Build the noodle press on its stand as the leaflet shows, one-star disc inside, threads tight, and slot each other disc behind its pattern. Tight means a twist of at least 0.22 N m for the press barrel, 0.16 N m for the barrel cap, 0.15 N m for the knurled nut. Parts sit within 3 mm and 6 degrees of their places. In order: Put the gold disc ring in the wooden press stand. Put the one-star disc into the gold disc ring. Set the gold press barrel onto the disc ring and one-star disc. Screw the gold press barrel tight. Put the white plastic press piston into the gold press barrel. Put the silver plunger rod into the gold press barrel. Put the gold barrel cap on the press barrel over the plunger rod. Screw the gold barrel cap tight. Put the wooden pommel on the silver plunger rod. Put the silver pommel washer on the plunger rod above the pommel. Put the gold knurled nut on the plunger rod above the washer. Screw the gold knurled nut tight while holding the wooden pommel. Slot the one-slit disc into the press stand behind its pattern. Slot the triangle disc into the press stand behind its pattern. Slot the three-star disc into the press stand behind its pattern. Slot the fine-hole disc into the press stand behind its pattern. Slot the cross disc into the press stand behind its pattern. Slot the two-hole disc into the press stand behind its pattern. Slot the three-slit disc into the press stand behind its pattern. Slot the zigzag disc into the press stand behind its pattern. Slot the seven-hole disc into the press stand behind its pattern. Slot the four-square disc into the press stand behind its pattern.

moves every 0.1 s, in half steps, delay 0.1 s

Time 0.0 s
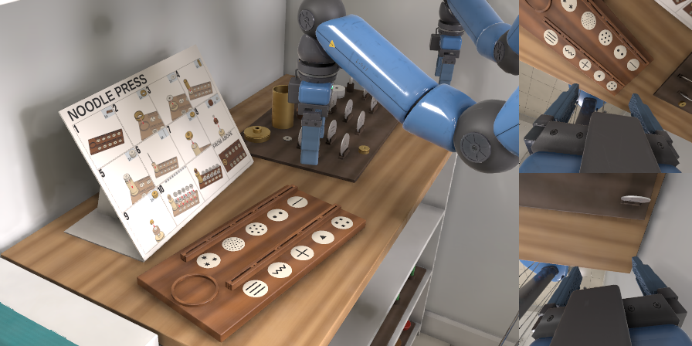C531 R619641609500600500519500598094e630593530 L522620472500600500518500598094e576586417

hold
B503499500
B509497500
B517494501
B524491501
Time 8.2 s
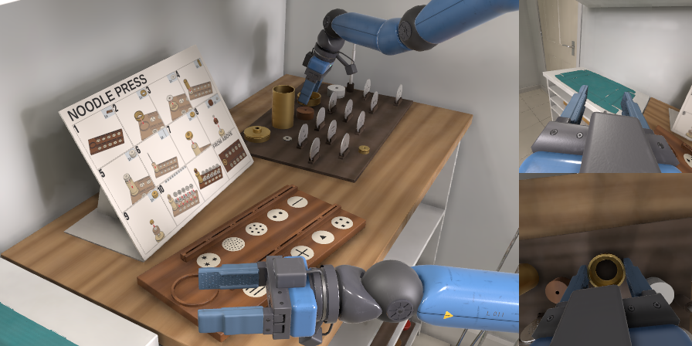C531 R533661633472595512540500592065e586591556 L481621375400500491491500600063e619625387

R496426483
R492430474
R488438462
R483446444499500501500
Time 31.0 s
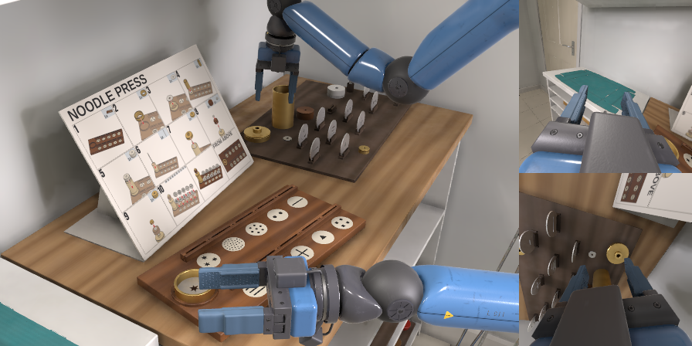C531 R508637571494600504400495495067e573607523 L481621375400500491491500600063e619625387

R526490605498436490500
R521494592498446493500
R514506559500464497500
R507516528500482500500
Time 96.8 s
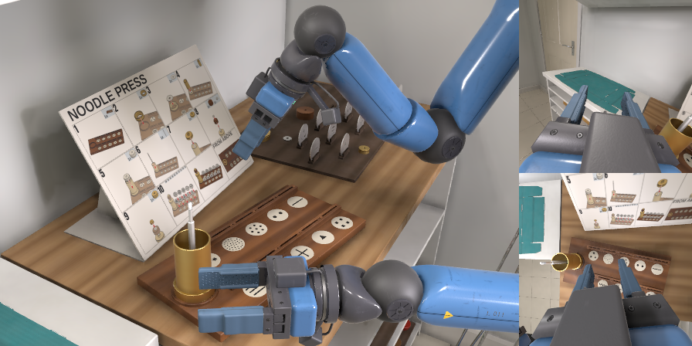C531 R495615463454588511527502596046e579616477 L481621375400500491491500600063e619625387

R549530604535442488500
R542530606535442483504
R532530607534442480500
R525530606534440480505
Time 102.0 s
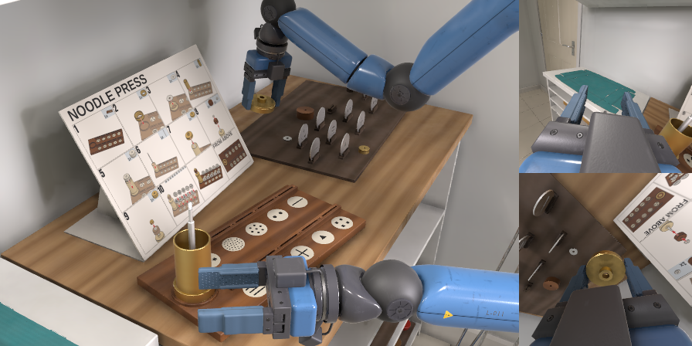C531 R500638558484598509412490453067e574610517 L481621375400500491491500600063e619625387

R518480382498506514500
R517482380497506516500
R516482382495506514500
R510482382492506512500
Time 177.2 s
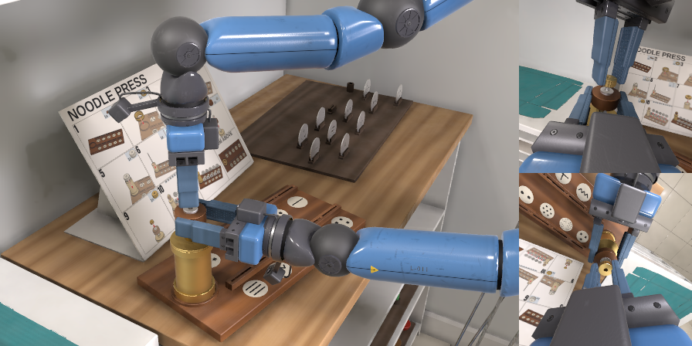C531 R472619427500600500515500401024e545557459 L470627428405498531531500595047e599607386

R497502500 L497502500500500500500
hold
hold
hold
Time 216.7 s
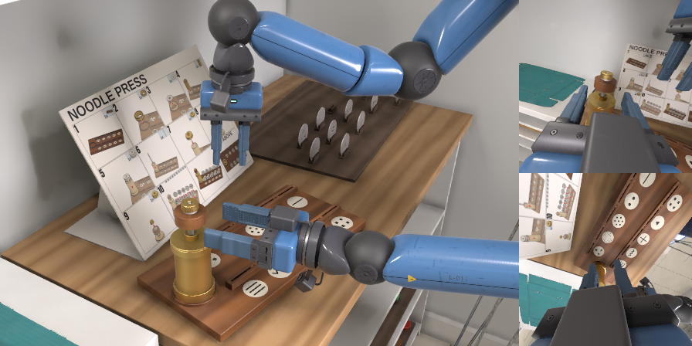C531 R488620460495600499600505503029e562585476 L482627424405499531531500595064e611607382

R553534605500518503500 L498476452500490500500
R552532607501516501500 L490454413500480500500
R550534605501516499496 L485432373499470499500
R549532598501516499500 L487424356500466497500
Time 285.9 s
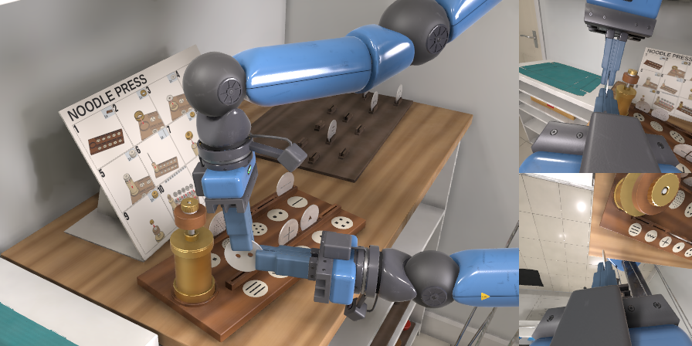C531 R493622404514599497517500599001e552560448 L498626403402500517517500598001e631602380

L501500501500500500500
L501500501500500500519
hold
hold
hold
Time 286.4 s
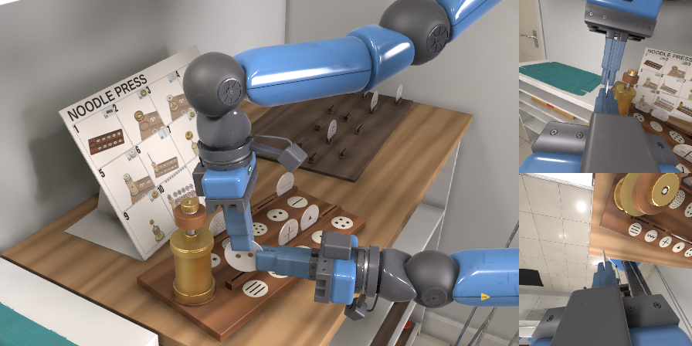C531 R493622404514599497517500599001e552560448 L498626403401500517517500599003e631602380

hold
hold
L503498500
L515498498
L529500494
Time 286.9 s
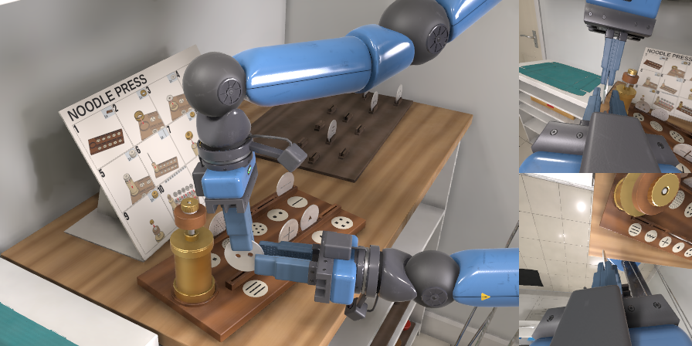C531 R493622404514599498517500599001e552560448 L498626403402500517517500598020e631602380

L548500492
L560500490
L563498490
L552496488500498500509
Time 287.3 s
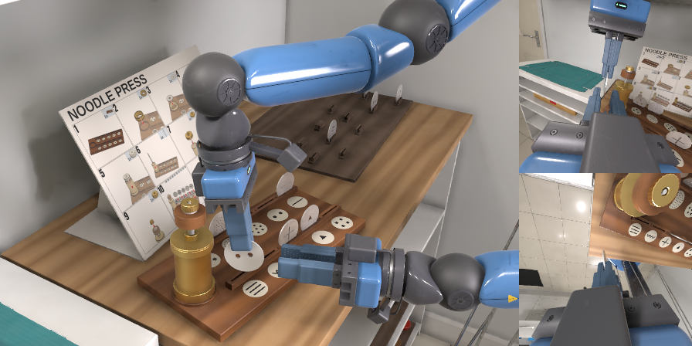C531 R493622404514599498517500599001e552560448 L508626401402500517517500598020e640598378

L517478478500494500500
L478458464500488500529
R497500500 L443430440500480500500
L424410420500474500540
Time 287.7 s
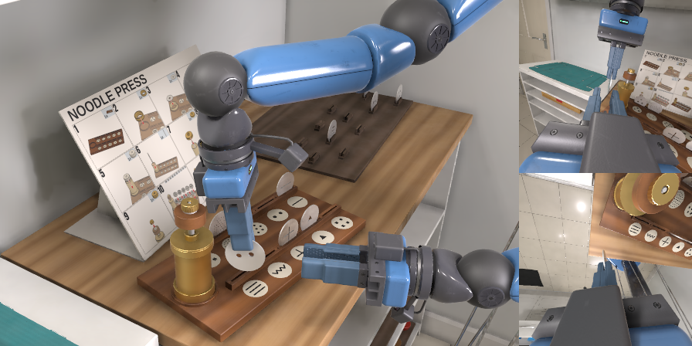C531 R494622404514599498517500599001e552560448 L512622396401500513513500599020e645595380

L417412413500474500531
L417424419500478500500
L419452443500486500500
L425480470500494500500
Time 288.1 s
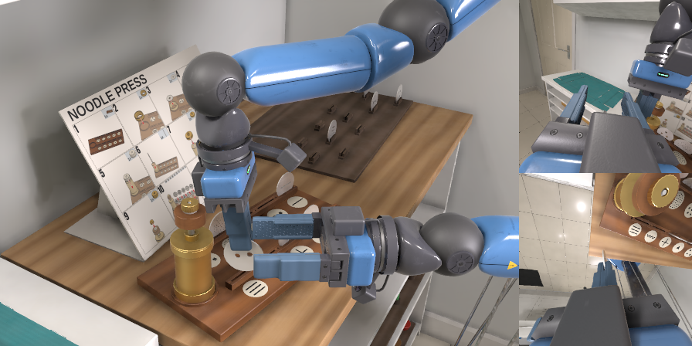C531 R493622404514599497517500599001e552559448 L495604380400500495495500600064e633601387

L441494484
L463498493
L483500498
hold
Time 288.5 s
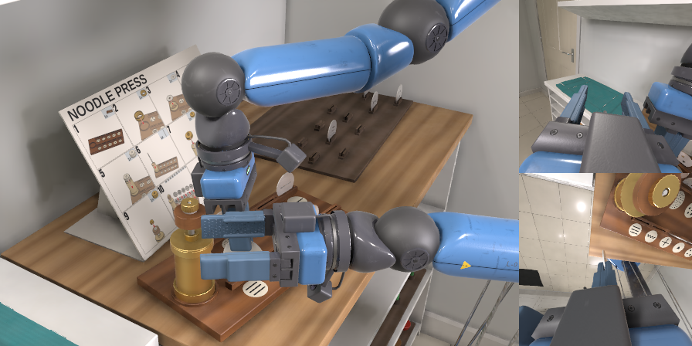C531 R493623404514599498517500599001e552559448 L482601375400500492492500600064e620605387

hold
hold
hold
hold
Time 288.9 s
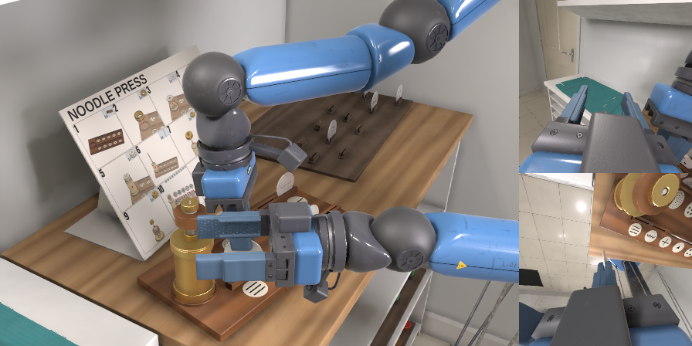C531 R493622404514599498517500599001e552559448 L481601375400500492492500600064e619605387

hold
L500500500
hold
L501500501
hold
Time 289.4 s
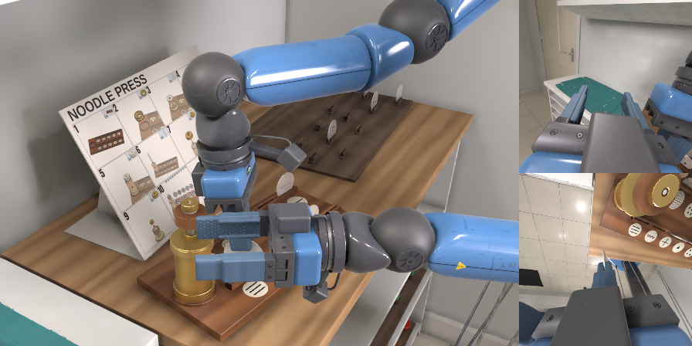C531 R493622404514599498517500599001e552559448 L481601375400500492492500600064e619605387

hold
R503508530499490504500
R507518563496478507500
R512526594496470510500
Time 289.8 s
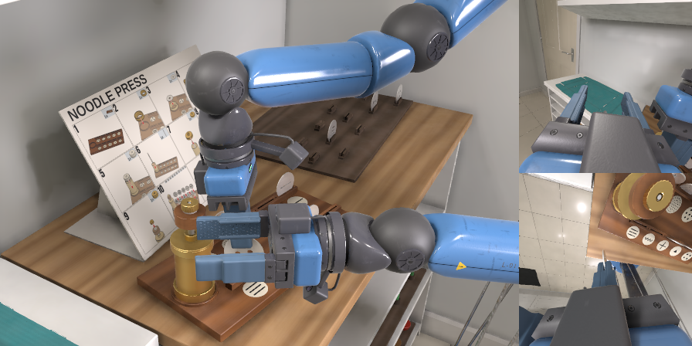C531 R494624408512599498511501599001e554563450 L481601375400500492492500600064e619605387

R514528613496462513500
R514532621496458513500
R514534621496458513500
R514534621499458513500
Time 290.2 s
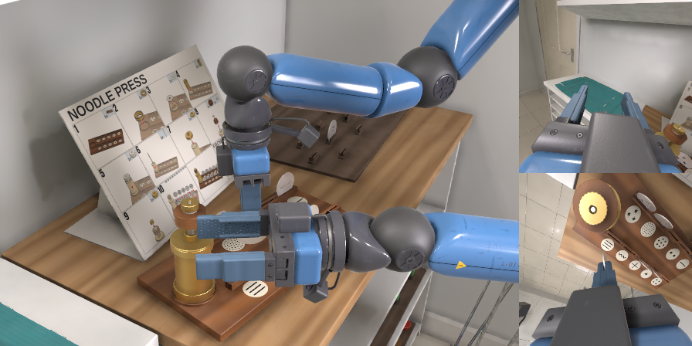C531 R496630432504600496483504598001e564583465 L481601376400500492492500600064e619605387

R514532618501460511500
R513532617502460513500
R514532618502458513500
R514532618502458513500
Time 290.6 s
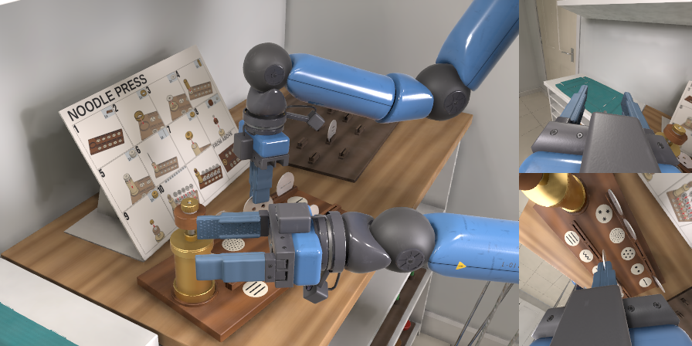C531 R499637458495600496453501588001e576595479 L481601375400500492492500600064e619605387

R513530617504460514500
R512528608505462513500
R511526591503468511500
R507528561503478508500
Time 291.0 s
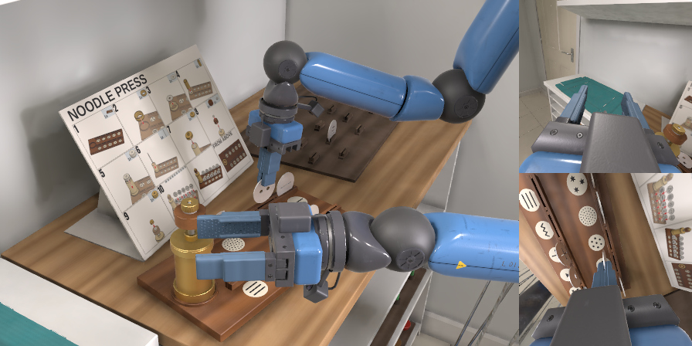C531 R502644483487599495429495570001e587601489 L481601376400500492492500600064e619605387

R503528530
R500516508501496501500
R501506501
hold
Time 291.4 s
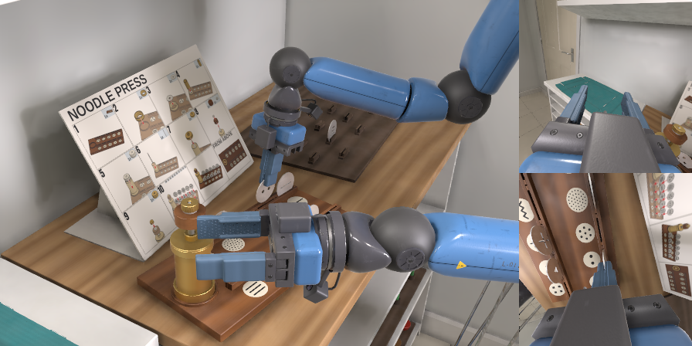C531 R503648489484599494424492565001e591603491 L481601375400500492492500600064e619605387

hold
R500498500
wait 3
R501502501
R501506501
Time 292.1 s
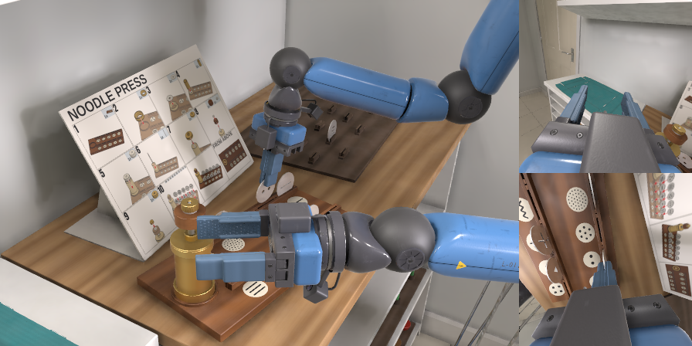C531 R503648489484599495424492565001e591603491 L481601375400500492492500600064e619605387

R501508501
R503504500
R503502500
R504502498
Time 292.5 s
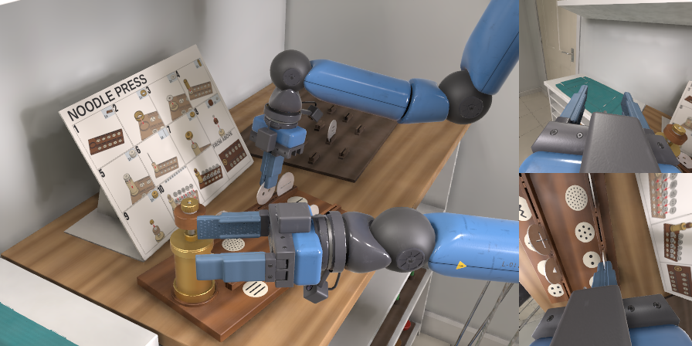C531 R503650489484599495424492565001e592603492 L481601375400500492492500600064e619605387

R504502496
R504502496500502497500
R501502499497500494500
R499504501495500493500
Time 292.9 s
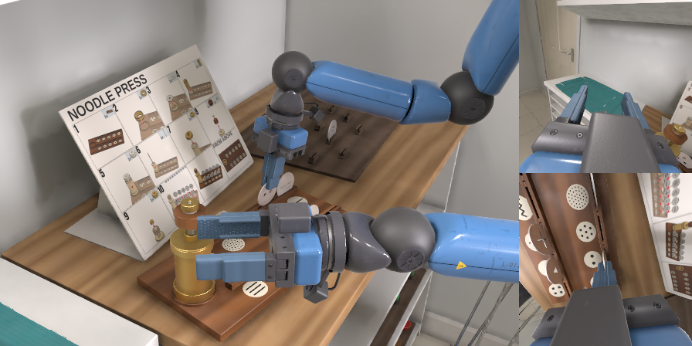C531 R504650489485599495425492565001e592603491 L481601375400500492492500600064e619605387

R497506503493500493500
R497506503494500495500
R497506503497500494500
R497506503498500496500
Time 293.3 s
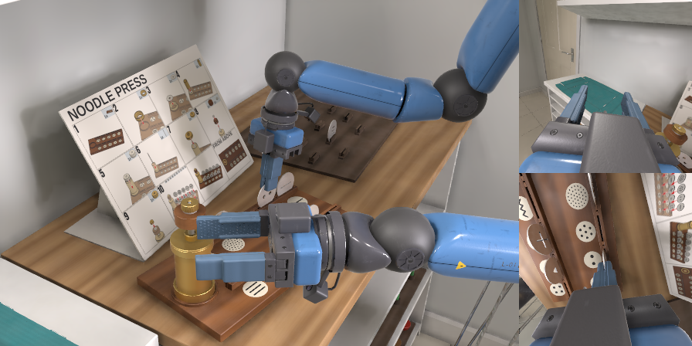C531 R503651489489599491424497565001e589602492 L481601375400500492492500600064e619605387

R497504503499500499500
R499502501500500500517
R500500500500500500500
hold
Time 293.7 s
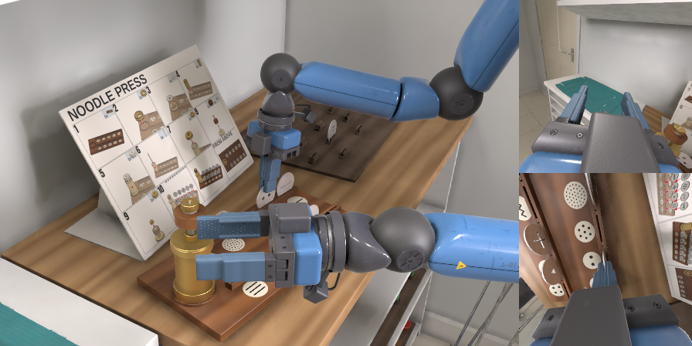C531 R503653490491599490424500565001e588601492 L481601375400500492492500600064e619605387

hold
hold
hold
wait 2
R500474503
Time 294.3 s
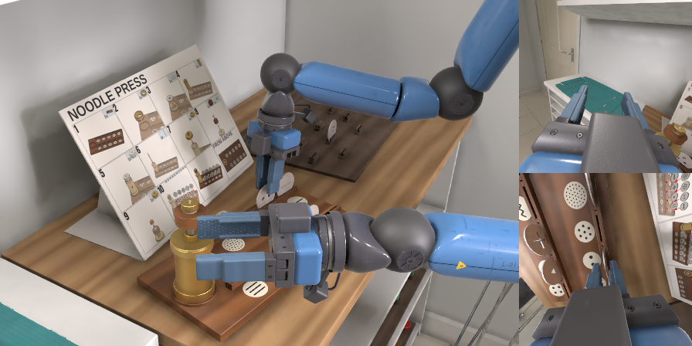C531 R503653490491599490424500565018e588601493 L481601375400500492492500600064e619605387

R503450508
R511448521499498501500
R520458537499496501500
R533474562499494499500
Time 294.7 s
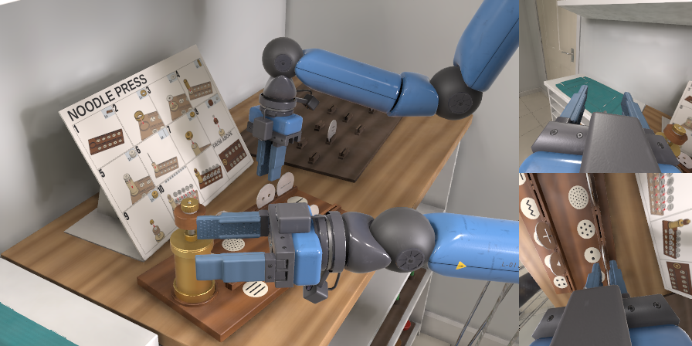C531 R504645492491599489424500565018e588601493 L481601375400500492492500600064e619605387

R544492586499492499500
R550504600497492500500
R552508604499492501500
R552508604499492501500
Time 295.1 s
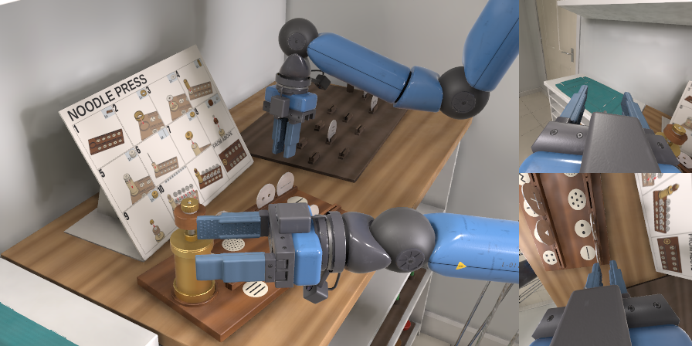C531 R512642509491599487421501561018e593603498 L481601375400500492492500600064e619605387

R552508601499492501500
R553510602500492500500
R552508604500490500500
R550508605499490501500
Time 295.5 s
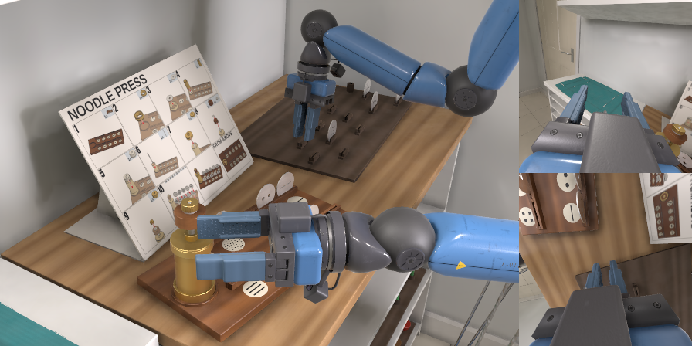C531 R524644532491598485417501556018e598604503 L481601375400500492492500600064e619605387

R552508604499492501500
R552508604500492500500
R550508602500492500500
R547508594499492501500
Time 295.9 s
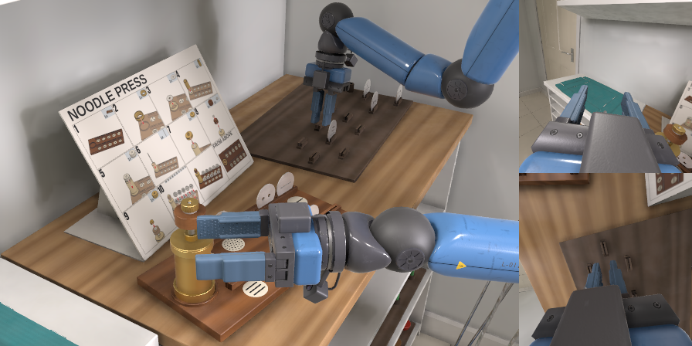C531 R536645554491598483413500550018e599603511 L481601375400500492492500600064e619605387

R541508580500494500500
R525514553500496500500
R511520524
R502514507
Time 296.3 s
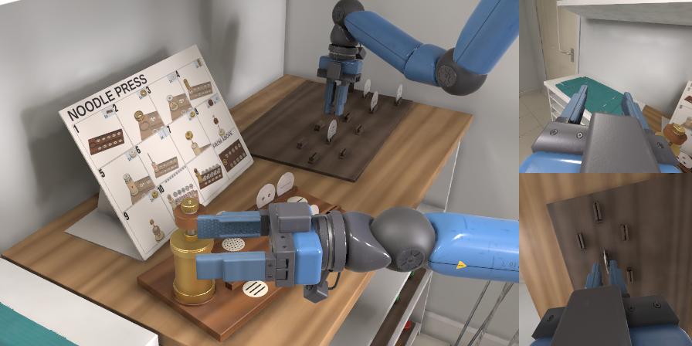C531 R544648571491598481411500545018e598600520 L481601376400500492492500600064e619605387

R501506501503500500500
hold
hold
hold
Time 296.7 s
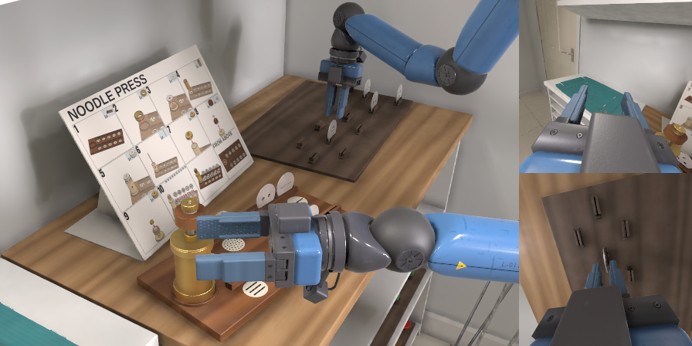C531 R545650572491598482411500545018e598600520 L481601375400500492492500600064e619605387

hold
hold
R499508499
R499520499
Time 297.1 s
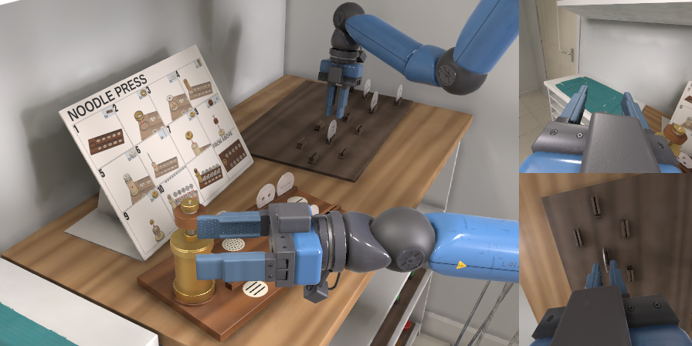C531 R545650572491598482411500545018e598600520 L481601375400500492492500600064e619605387

R500524500
R501520501
R501512501
hold
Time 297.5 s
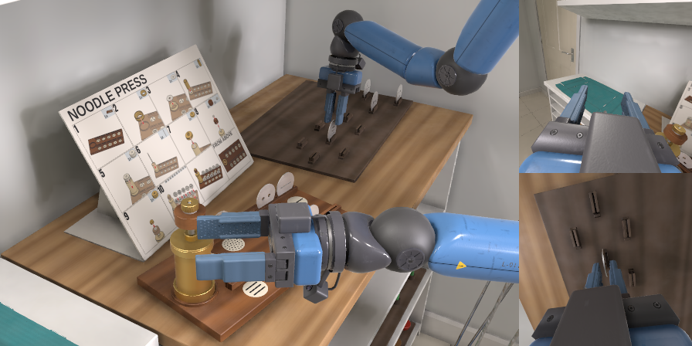C531 R544655572491598482411500545018e598600520 L481601375400500492492500600064e619605387

hold
R499498499500500500482
hold
R500500500
hold
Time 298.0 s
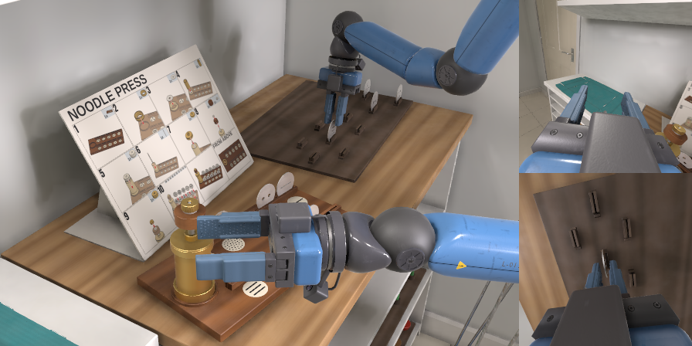C531 R544655572491598482411500545018e598600519 L481601375400500492492500600064e619605387

hold
hold
hold
hold
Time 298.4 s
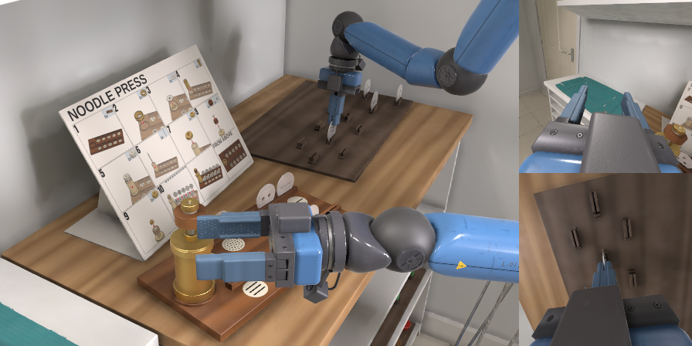C531 R545655572491598482411500545001e598600519 L481601375400500492492500600064e619605387

R500476500
R498454496
R489458474500502500500
R479474446
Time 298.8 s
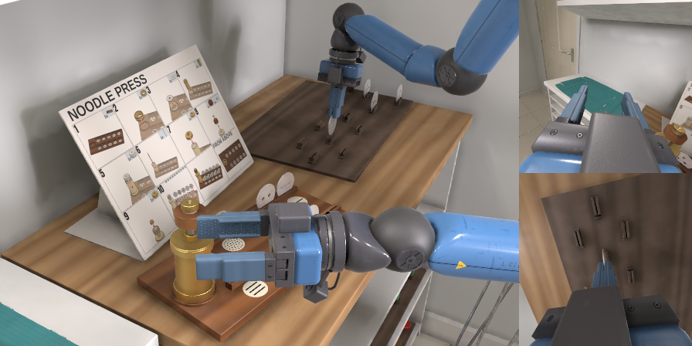C531 R544649571491598482411500546001e598600519 L481601376400500492492500600064e619605387

R470476416501504501500
R463472398501506501500
R461470391501506501500
R461470391501504501500
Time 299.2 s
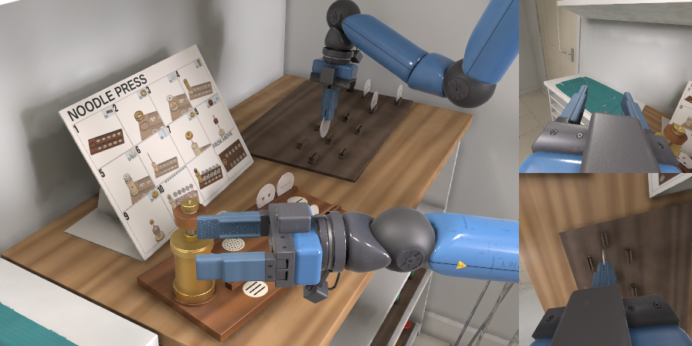C531 R537643552489598483413499549001e600603511 L481601375400500492492500600064e619605387

R459470393501504501500
R459472393500506500500
R458476392500506500500
R458480392501506501500
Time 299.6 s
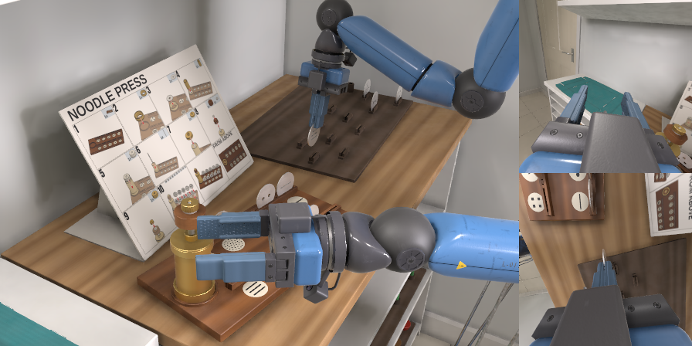C531 R528637529489598486415498552001e602605502 L481601375400500492492500600064e619605387

R459484390501506501500
R459488390
R459494390500504503500
R459500390500506503500
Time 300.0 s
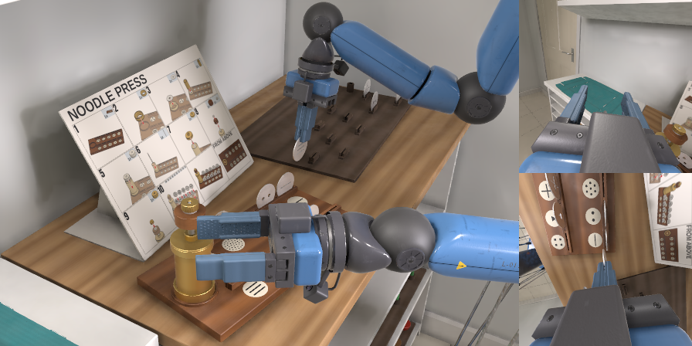C531 R519634505487598488417496555001e600605496 L481601375400500492492500600064e619605387

R458504392500506500500
R456508390501506501500
R456512390500506503500
R456516390500506503500
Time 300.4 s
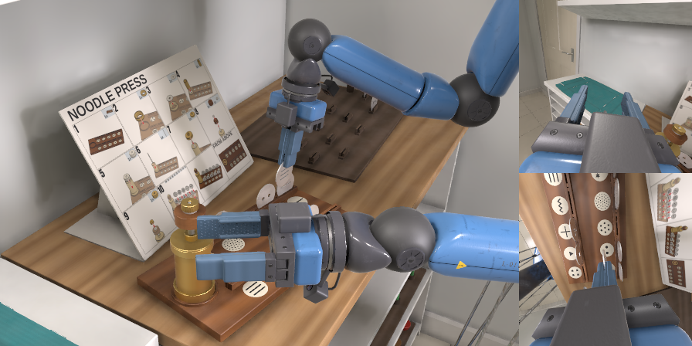C531 R510635481486599490419494559001e595604491 L481601375400500492492500600064e619605387

R458522389501506501500
R458524389501504501500
R456524390500504503500
R457522393500506503500
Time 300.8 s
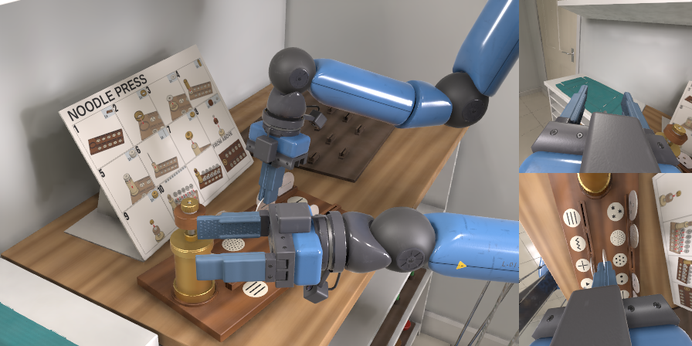C531 R501640457485599492422493562001e587601483 L481601375400500492492500600064e619605387

R461520400500506503500
R468520414
R479524446500502500500
R489526474
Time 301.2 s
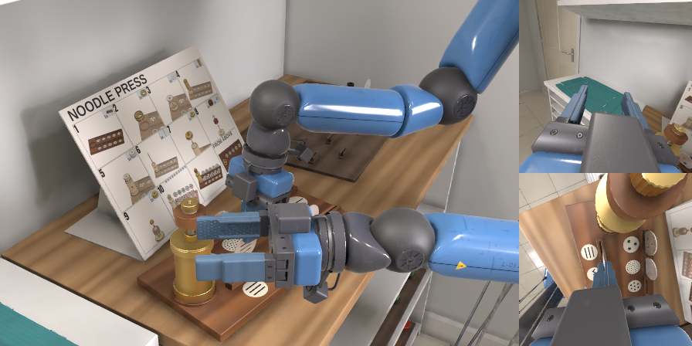C531 R494645438483598493424492564001e577595473 L481601375400500492492500600064e619605387

R497516492
R499504499
hold
hold
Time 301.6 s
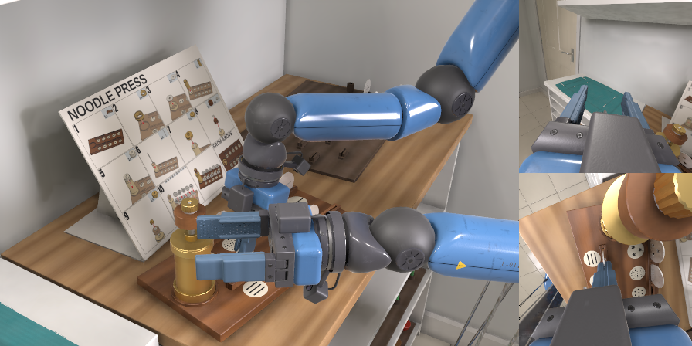C531 R493648435484598493424492565001e575593471 L481601375400500492492500600064e619605387

hold
hold
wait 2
R500502500
R500506500
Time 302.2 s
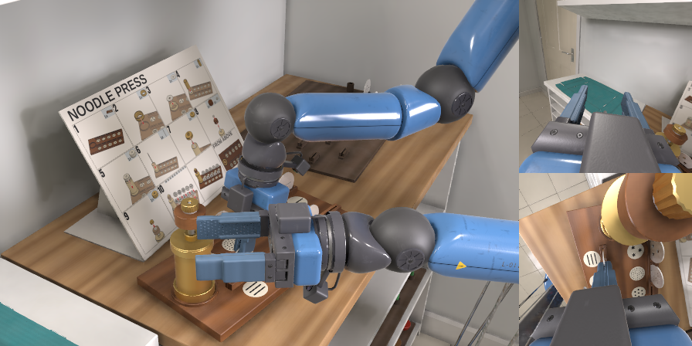C531 R493648435484598493424492565001e575593471 L481601375400500492492500600064e619605387

R501506499
R501504499
R503504497
R506504497
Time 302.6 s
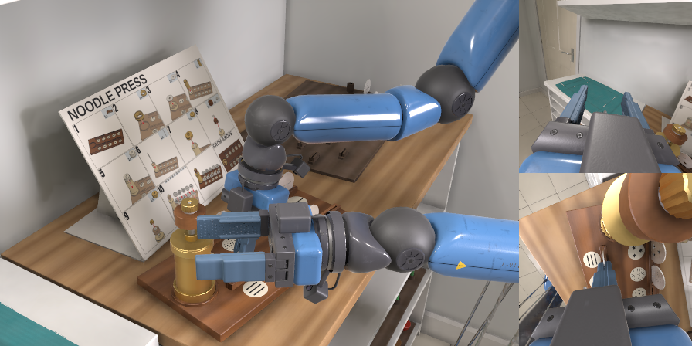C531 R493649435483598493424492565001e575593471 L481601375400500492492500600064e619605387

R506504497
R504504498499500499500
R501502499496500496500
R499504501494500495500
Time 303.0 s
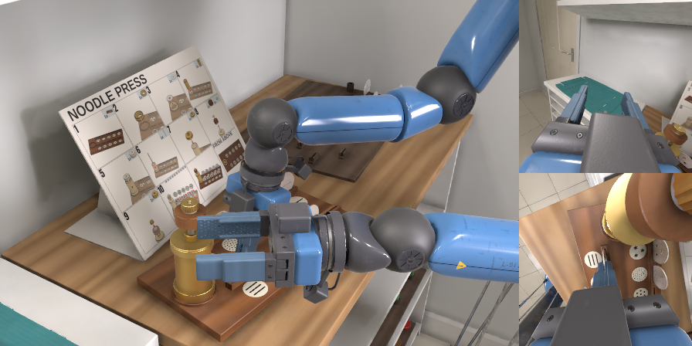C531 R493650434484598493424492565001e576593471 L481601375400500492492500600064e619605387

R497506503494500495500
R497506503495500493500
R496508504495500493500
R496506504
